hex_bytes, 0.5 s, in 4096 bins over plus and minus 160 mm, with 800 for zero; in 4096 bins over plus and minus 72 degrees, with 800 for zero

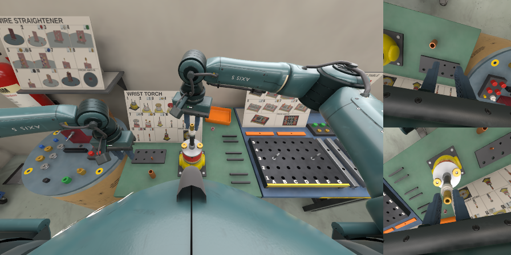R 2 341 307, -1 100 1, -97 -1 26, 22. L -242 425 233, 0 100 0, -100 0 -1, 30. Base. Head 0 49. Camera 643, 0 75 66, 100 0 0

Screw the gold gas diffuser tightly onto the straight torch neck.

8008007F28018022E8CCC800800800800800800BA9800800800800800
